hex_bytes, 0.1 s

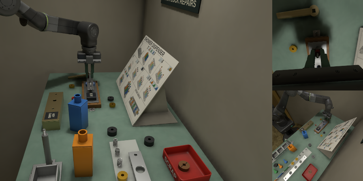R -205 431 995, 0 100 0, 97 0 23, 14. Camera 498, 3 45 89, 100 -8 0

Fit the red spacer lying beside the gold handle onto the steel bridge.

800800800800800800BC1
